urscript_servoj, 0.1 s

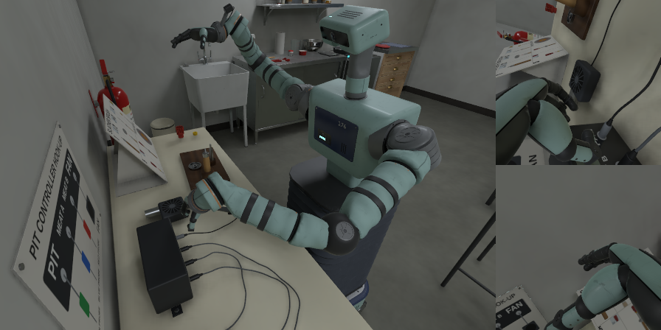R joints 19 103 35 118 98 -70 135, 463 -324 499, 68 65 -33, 70 -71 7, 81, tips 13 -10 103, 18 89 104, 3 90 105. L joints 70 26 -41 73 90 -74 -35, 623 1 89, 45 -1 -90, 3 100 1, 21, tips 15 -16 91, 14 -62 92, 6 -36 58. Torso joints 237. Base. Camera 697 530 625, -38 -74 -56, -89 46 0
servoj([0.3325, 1.7907, 0.6148, 2.0525, 1.7153, -1.2266, 2.3586]) # right
rq_move(0) # right
set_thumb([0.013, -0.010, 0.103]) # right
set_index([0.018, 0.089, 0.104]) # right
set_middle([0.003, 0.090, 0.105]) # right
servoj([1.2189, 0.4568, -0.7102, 1.2693, 1.5761, -1.2882, -0.6067]) # left
rq_move(190) # left
set_thumb([0.015, -0.016, 0.091]) # left
set_index([0.014, -0.062, 0.092]) # left
set_middle([0.006, -0.036, 0.058]) # left
set_torso([0.237])
set_base([0.000, 0.000, 0.0000])

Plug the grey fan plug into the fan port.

servoj([1.2276, 0.5149, -0.7154, 1.4140, 1.6009, -1.3478, -0.4715]) # left
rq_move(135) # left
set_thumb([0.013, -0.004, 0.097]) # left
set_index([0.013, -0.074, 0.098]) # left
set_middle([0.005, -0.037, 0.061]) # left
set_base([0.000, 0.000, -0.0001])
